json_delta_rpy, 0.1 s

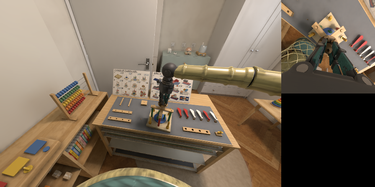R 666 8 245, 0 0 -100, 55 -84 0, 19. Base. Camera 133 24 701, 76 22 -61, 28 -96 0

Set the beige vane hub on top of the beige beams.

{"arm": {"position": {"x": 0.2, "y": 0.0, "z": -3.8}, "grip": 0.09}}
